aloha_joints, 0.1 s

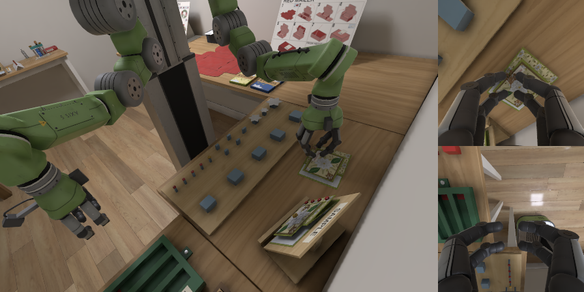R joints 56 -27 96 42 121 148 -117, 300 -515 910, 0 3 -100, -100 -1 0, 22, tips 18 -19 131, 18 19 130, -18 19 131, -18 -19 130. L joints -19 17 37 56 55 -139 -63, 562 25 846, 1 -3 -100, 72 69 -1, 15, tips 18 15 147, 18 -16 147, -18 -12 147, -18 13 146. Torso joints 674. Base. Camera 731 -429 1312, -60 43 -67, 70 69 -18
[-0.330, 0.292, 0.647, 0.978, 0.955, -2.427, -1.106, 0.12, 0.018, 0.015, 0.147, 0.018, -0.016, 0.147, -0.018, -0.012, 0.147, -0.018, 0.013, 0.146, 0.981, -0.469, 1.683, 0.730, 2.107, 2.591, -2.035, 0.18, 0.018, -0.019, 0.131, 0.018, 0.019, 0.130, -0.018, 0.019, 0.131, -0.018, -0.019, 0.130, 0.674, 0.000, 0.000, 0.000]

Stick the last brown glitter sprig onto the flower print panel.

[-0.292, 0.408, 0.530, 0.955, 0.924, -2.380, -1.442, 0.09, 0.018, 0.012, 0.146, 0.018, -0.014, 0.146, -0.018, -0.012, 0.147, -0.018, 0.013, 0.146, 0.982, -0.470, 1.683, 0.729, 2.107, 2.591, -2.036, 0.17, 0.018, -0.020, 0.131, 0.018, 0.019, 0.130, -0.018, 0.019, 0.130, -0.018, -0.019, 0.130, 0.674, 0.000, 0.000, 0.000]
